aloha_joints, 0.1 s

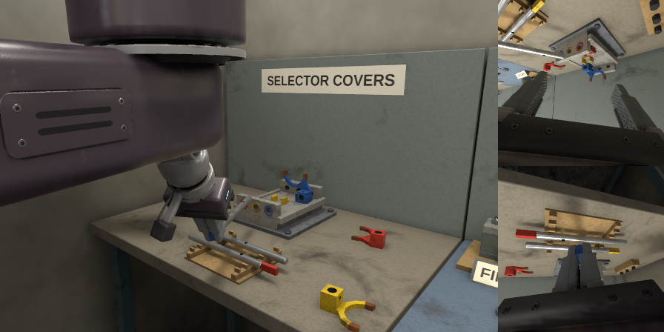R joints -39 49 44 113 18 -60 12, 333 -46 87, 56 11 -82, -22 98 -1, 7. L joints 11 37 41 89 -75 -45 6, 507 125 189, 46 -60 -66, 85 51 12, 94. Torso joints 847. Camera -175 -393 345, 86 47 -22, 48 -88 -1
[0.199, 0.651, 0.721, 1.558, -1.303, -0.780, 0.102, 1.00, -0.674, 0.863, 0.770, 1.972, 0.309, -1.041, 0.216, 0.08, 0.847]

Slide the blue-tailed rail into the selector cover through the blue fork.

[0.198, 0.653, 0.720, 1.556, -1.302, -0.780, 0.103, 1.00, -0.917, 0.908, 0.688, 1.890, 0.657, -0.870, 0.357, 0.00, 0.847]
